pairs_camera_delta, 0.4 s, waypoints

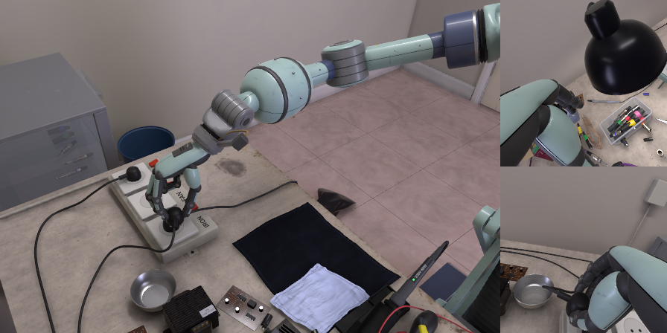R -145 85 805, -8 94 34, -96 2 -27, 24, tips 15 26 124, 24 64 125, 6 65 125, -10 42 56. L 506 300 292, -1 77 64, 79 -39 47, 96, tips 15 12 123, 21 -106 124, 4 -106 125, -13 -107 122. Camera 704, 1 -77 -64

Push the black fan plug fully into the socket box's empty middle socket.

R: position x=-29 y=-29 z=+34 rotation rx=-0.8 ry=+20.2 rz=+16.0 grip=-15 thumb thumb_x=+4 thumb_y=+34 thumb_z=-14 index index_x=-3 index_y=-19 index_z=-7 middle middle_x=+0 middle_y=-18 middle_z=-8 ring ring_x=+0 ring_y=-1 ring_z=+0 | L: position x=+0 y=+0 z=+0
